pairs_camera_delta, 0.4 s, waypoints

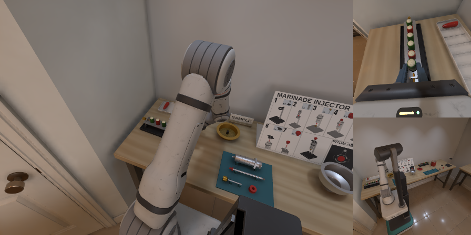R 43 53 836, -65 33 68, 43 -59 69, 23. Base. Head -67 43. Camera 693, 0 -73 -68

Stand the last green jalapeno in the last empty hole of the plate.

position x=+0 y=+14 z=+14 rotation rx=+0.0 ry=+0.0 rz=+0.0 grip=-2 | base forward=+0 left=+0 turn_left=+0.0
